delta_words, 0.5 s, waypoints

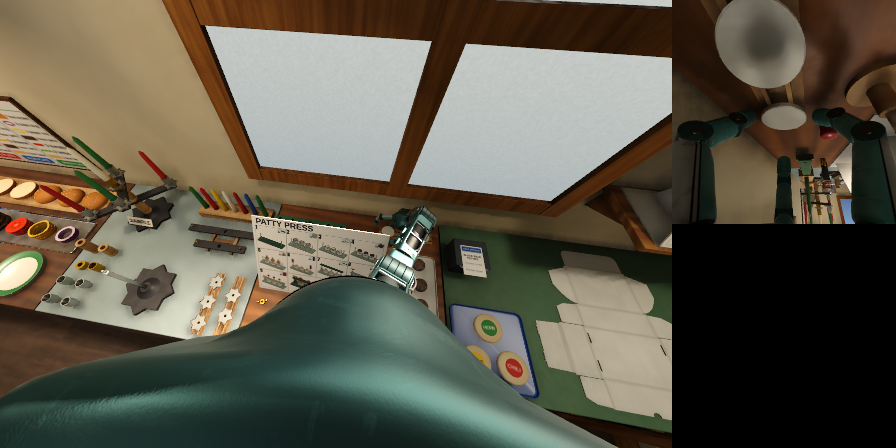R 205 804 456, -49 86 18, -70 -26 -67, 75, tips 0 -46 152, 40 23 152, -40 23 152. Base. Camera 838, 0 86 51, 100 0 0

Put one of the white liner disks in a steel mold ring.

R down 1 tipaway 0 close 8t500501500i498499500m502499500 B500500500
